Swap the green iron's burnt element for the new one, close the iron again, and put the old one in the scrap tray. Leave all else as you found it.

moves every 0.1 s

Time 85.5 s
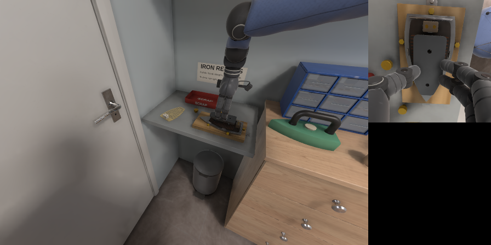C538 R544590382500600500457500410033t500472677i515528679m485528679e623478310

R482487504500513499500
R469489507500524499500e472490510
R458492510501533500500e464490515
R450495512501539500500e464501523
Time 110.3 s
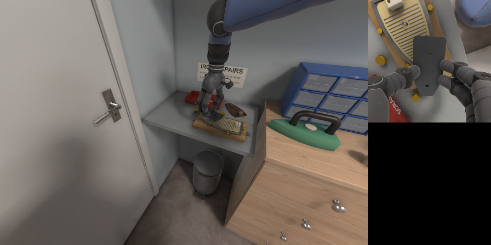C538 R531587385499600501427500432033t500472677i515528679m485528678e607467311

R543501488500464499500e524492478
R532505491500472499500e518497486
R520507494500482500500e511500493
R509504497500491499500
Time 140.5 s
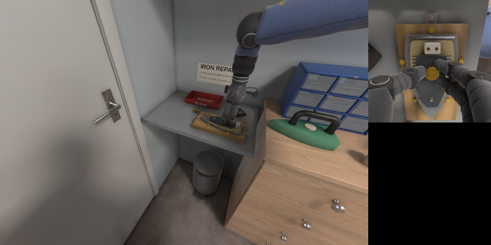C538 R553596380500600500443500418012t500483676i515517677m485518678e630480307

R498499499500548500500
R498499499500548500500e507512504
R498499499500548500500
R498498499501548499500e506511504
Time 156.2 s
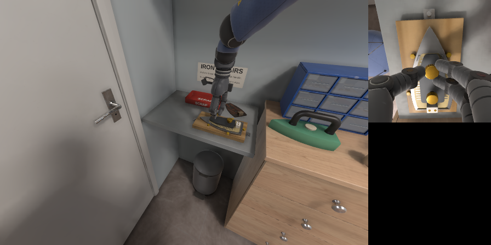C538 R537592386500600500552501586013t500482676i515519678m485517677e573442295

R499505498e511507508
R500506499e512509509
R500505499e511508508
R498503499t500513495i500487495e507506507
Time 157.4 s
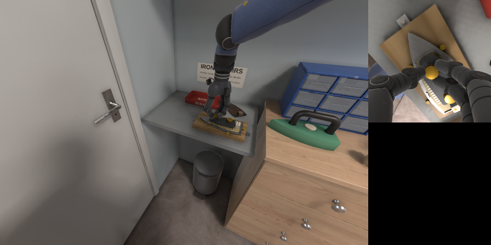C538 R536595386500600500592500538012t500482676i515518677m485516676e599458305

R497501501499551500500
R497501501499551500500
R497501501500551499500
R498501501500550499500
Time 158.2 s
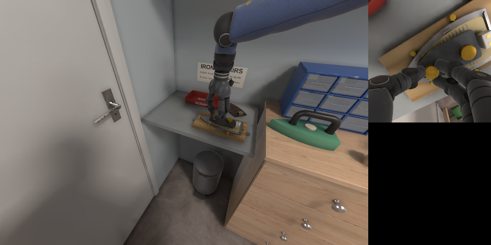C538 R536595387500600500552500414012t500482676i515518677m485516676e611473314

R499501500500550500500
R499501500500548500500e506510505
R499501500500545500500
R499501500500546499500e506511505
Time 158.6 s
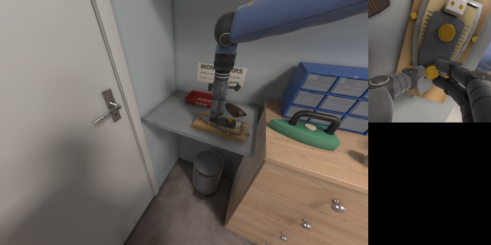C538 R537595387500600500483500401012t500482676i515518677m485516676e615477316

R500501500500549499500
R500501499501550499500e509515506
R500501499501549500500
R499501499500548500500e508514506
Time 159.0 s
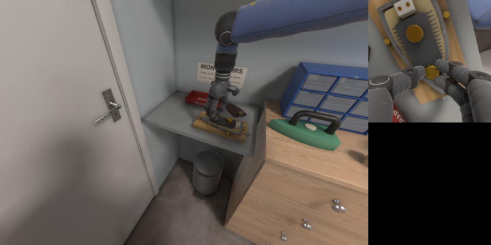C538 R537595387500600500422500438012t500482676i515518677m485516676e618483317

R499501499500548500500
R499501498500548499500
R499501498500549500500e506514505
R499501498500549500500
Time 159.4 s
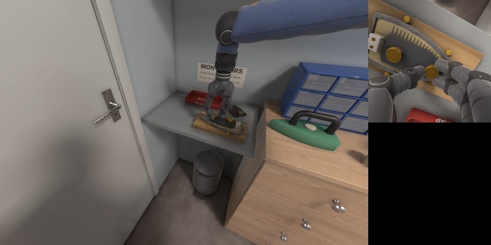C538 R538595387500600500401500514012t500482676i515518677m485516676e621488319

R499501498500548499500
R498501498500548499500e504513506
R498501498500548500500
R498501498500546500500e501502501
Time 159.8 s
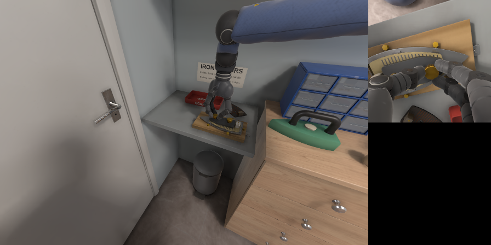C538 R538595386500600500435500576012t500482676i515518677m485516676e623493321

R498501498500544499500t500517493i500486495m500489496e496492498
R497500498500534499500t500508497i500493498m500495498e496493498
R497499499500518500500t500499500i500501500m500501500e497494498
R498496499500496500500t500498500i500502500m500502500e493483493
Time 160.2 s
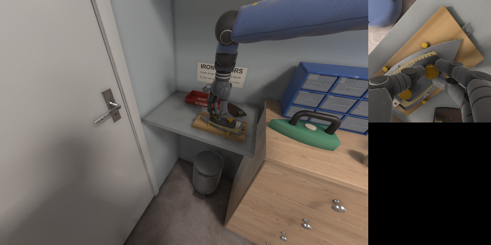C538 R537595386500600500469500595014t500481676i515518677m485516677e622489320

R498493499500475500500t500497500i500503500m500503500e491480492
R499491499500462500500t500497500i500503500m500503500e493484493
R500493500500456500500i500502500e495488494
R500497501500453500500m500501500e494489495
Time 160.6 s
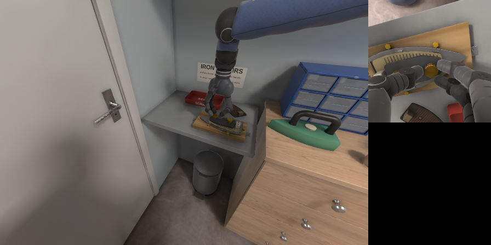C538 R537593386500600500421500561021t500477676i515522678m485520677e618481316

R500499501500451500500t500498500i500501500m500502500
R499499501500451500500i500501500m500503501e493489496
R499499501500453500500t500498500m500503501
R498498501500456500500i500501500
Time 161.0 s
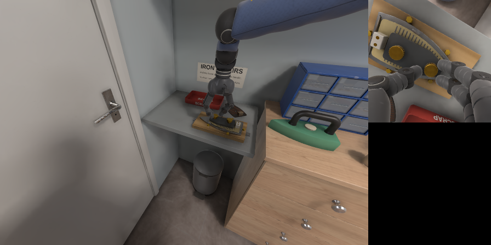C538 R538593386500600500400500494025t500475676i515523678m485523678e615476314

R499499500500456500500
R498499501500453500500
R498499500500452500500
R498499500500452500500m500501500
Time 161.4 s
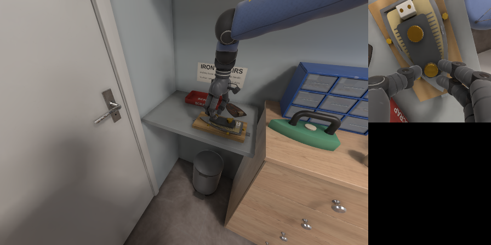C538 R537593387500600500428500431026t500475676i515523678m485523678e612472312

R498498500500451500500e490489495
R497498500500451500500
R497499500500451500500e488487495
R498499500500450500500
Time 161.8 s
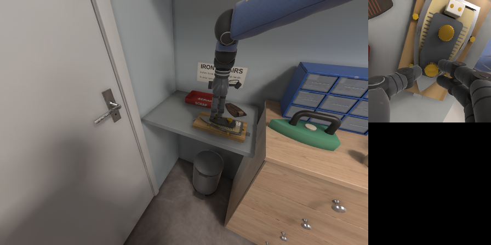C538 R537593387500600500494500400026t500475676i515523678m485524678e607466310

R498499499500449500500e487487494
R497499499500449501500
R497498498500448501500e486487493
R498498498500448500500
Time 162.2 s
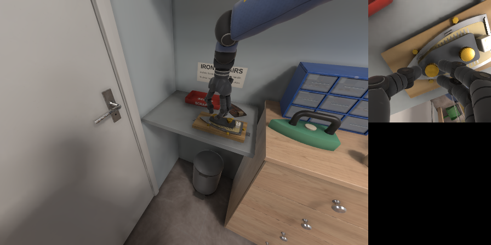C538 R536593387500600500566500425026t500475676i515523678m485524678e601460306

R498498498500449500500
R499499498500449500500e484487493
R499500498500448500500
R499499498500449501500e482487492
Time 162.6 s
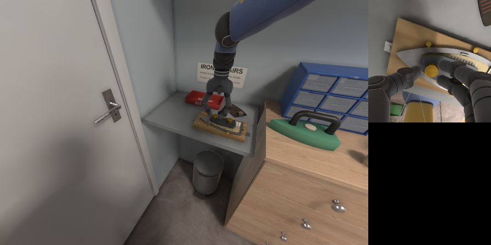C538 R536593386500600500600500493026t500475676i515523678m485524678e593453303

R499499498500449501500
R499501498500449500500
R500504498500449500500t500504500i500496500m500495500
R500504498500448500500m500491500
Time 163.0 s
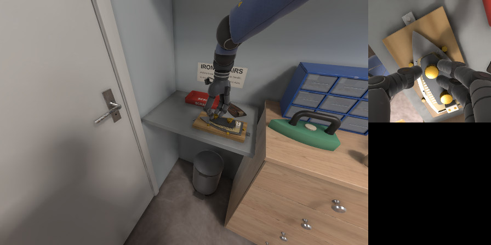C538 R536594386500600499576500565023t500477676i515522678m485522678e584448300

R500503498500455501500t500504500m500496500e482493496
R499501499500475501500t500504500i500496500m500496500
R499500499500492500500t500504500i500496500m500502500
Rt500504500i500501500
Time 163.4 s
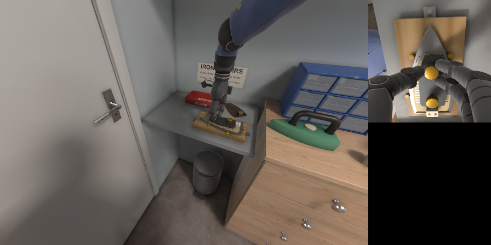C538 R537595386500600500551500586016t500480676i515519678m485519678e579446298

Rt500504499i500497499m500496499
R498500499500507500500t500511495i500491496m500488496e511506505
R498499500501527500500t500518491i500484494m500482493
R498499501501544500500t500518491i500484494m500482493
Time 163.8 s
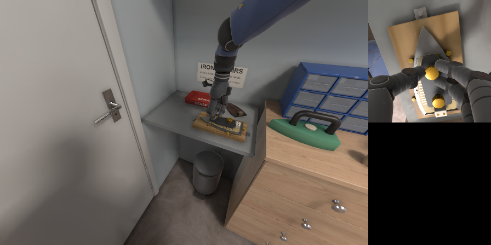C538 R536595386500600500572500569013t500482676i515518677m485518677e583447299

R498499501500552500500t500518492
R498499501500553500500m500484494
R498499501500552499500
R498498501500552499500
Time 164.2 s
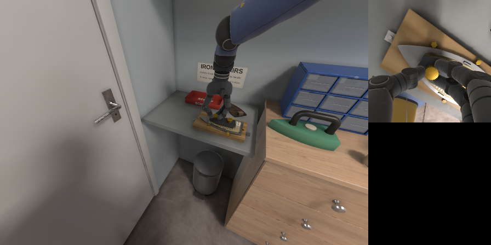C538 R536595386500600500600500498012t500482675i515518677m485517677e593454303

R498499501500552500500e518516511
R499499501500550500500
R499499501500550500500
R499499500500550500500e516516509
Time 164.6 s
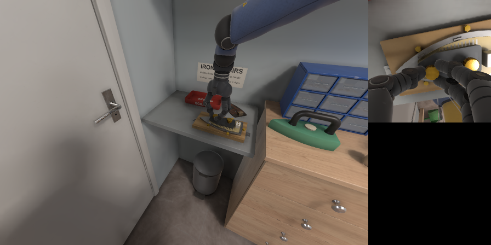C538 R536595387499600500570500429012t500482675i515518677m485517677e600460307

R500499500500550500500
R500499500500550499500
R500499500500550499500
R500499499500550500500e513515508
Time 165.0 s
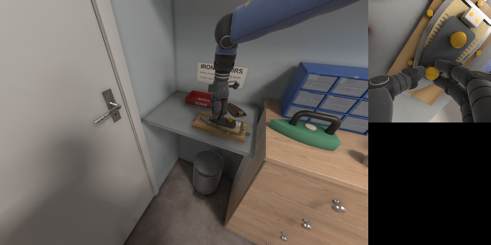C538 R537595387500600500502500400012t500482675i515518677m485517677e607467310

R500499499500550500500
R500499499500549499500
R499499499500549499500e511516507
R499499499500550500500
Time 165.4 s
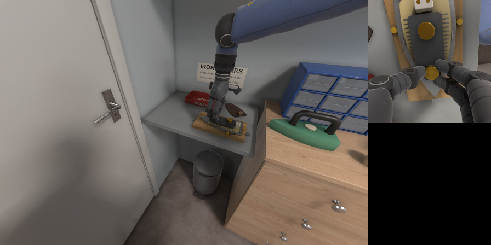C538 R537595387500600500434500425012t500482676i515518677m485517677e612473313

R499499498500550500500e510515507
R499499498500549500500
R499499498500548499500
R498499498500548499500e507514506
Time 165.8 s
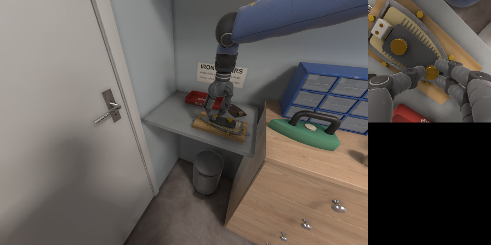C538 R538596386500600500401500489012t500482676i515518677m485517677e617479316

R498499498500548500500
R498499498500548500500e507514506
R498499498500548500500
R497499498500547500500e505513506
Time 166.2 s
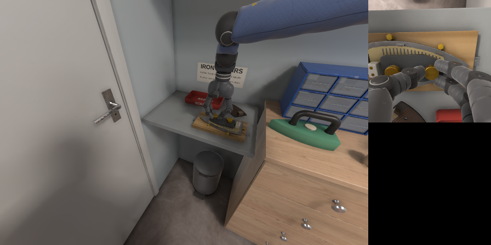C538 R538595386500600500419500558012t500482676i515517677m485517677e620484318

R497499499500547500500
R497499499500548499500
R497499499500539500500t500510496i500493497m500492497e502507504
R498498499500522500500t500501500i500499500m500499500e499497499
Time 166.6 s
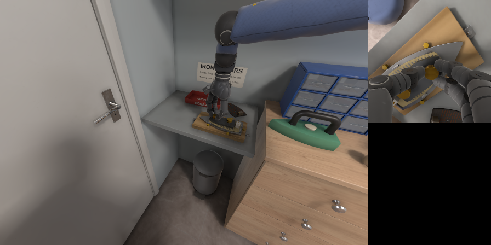C538 R537595385500600500467500594013t500482676i515518677m485517677e621489319

R498497499500500500500t500499500i500502500m500502500e493486495
R499493500500478500500t500497500i500503500m500503500e491481492
R499491500500464500500t500497500i500504500m500504500e493483492
R500493500500457500500i500503500e495487493
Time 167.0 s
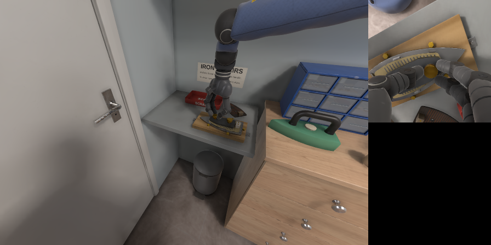C538 R537593386500600500436500577020t500478676i515521677m485521678e618481316

R501497500500453500500t500498500m500503500e495489495
R500499501500451500500t500498500i500501500
R499499501500451500500t500498500i500501500m500502500e492489495
R499499501500453500500t500498500i500502500e495493497
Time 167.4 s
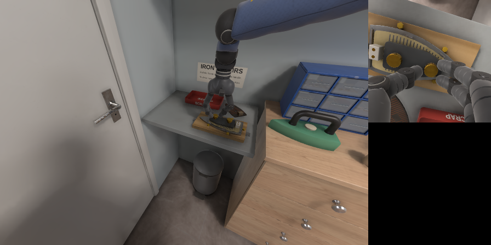C538 R537593386500600500403500523024t500476676i515522677m485523678e615476314

R499498500500455500500
R499498501500456500500
R498499501500454500500
R498499500500452500500e491490496
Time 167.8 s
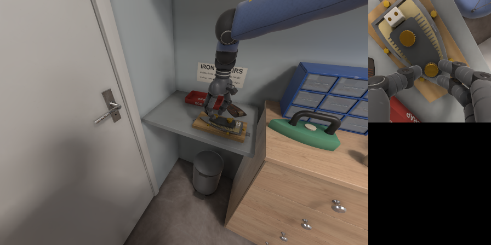C538 R537593387500600500414500448026t500475676i515524677m485524678e613473313

R498499500500451500500
R498498500500451500500e488487495
R497499500500451500500
R497499500500451500500e488487494
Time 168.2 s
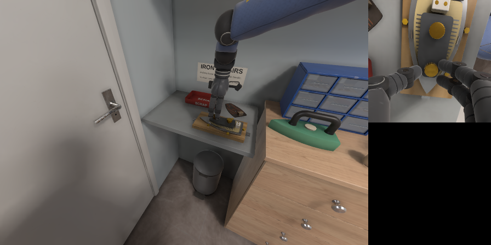C538 R537593387500600500472500404026t500475676i515524677m485524678e607467310

R498499500500450500500
R497498499500449500500e486487493
R497498499500449501500
R498498499500449501500e485486493
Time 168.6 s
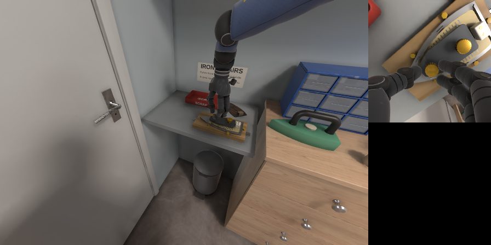C538 R536593387500600500547500412026t500475676i515524677m485524678e601460307

R498499498500449500500
R498499497500449500500
R498499498500449500500e484488493
R499498498500449501500
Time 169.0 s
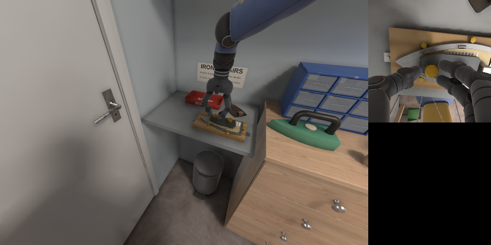C538 R536593387500600500595500470026t500475676i515524677m485524678e593454303

R499498497500448501500e482488492
R499499498500448500500
R499501498501449500500
R499503498500449500500t500503500i500497500m500496500
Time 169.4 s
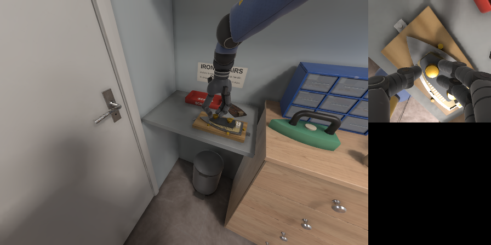C538 R536594386500600500589500545026t500475676i515524677m485524678e585448299

R501505498500449500500t500504500i500490500e478492497
R500505499500452500500t500504500m500496500e478493497
R499502499500470501500t500504500i500496500m500496500e488497499
Rt500504500i500502500m500501500
